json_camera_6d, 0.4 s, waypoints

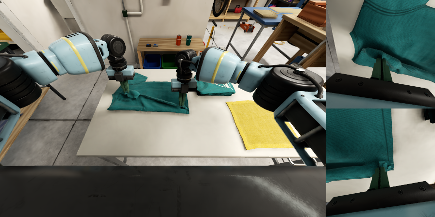R 95 -30 560, 1 82 57, 100 -1 0, 2. L -192 -96 566, 0 70 71, 100 -1 1, 3. Base. Head 0 55. Camera 1304, 0 -57 -82
{"right": {"position": [0.095, -0.030, 0.560], "rotation": [-0.002, -0.569, 0.823, 1.000, -0.009, -0.005], "gripper": 0.002}, "left": {"position": [-0.192, -0.096, 0.566], "rotation": [-0.010, -0.709, 0.705, 1.000, -0.009, 0.006], "gripper": 0.003}, "base": [0.000, 0.000, 0.000], "head": [0.000, 0.958]}

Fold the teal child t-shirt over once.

{"right": {"position": [0.095, -0.021, 0.538], "rotation": [-0.003, -0.623, 0.782, 1.000, -0.006, -0.001], "gripper": 0.001}, "left": {"position": [-0.191, -0.085, 0.508], "rotation": [-0.011, -0.751, 0.661, 1.000, -0.010, 0.005], "gripper": 0.000}, "base": [0.000, 0.000, 0.000], "head": [0.000, 0.958]}
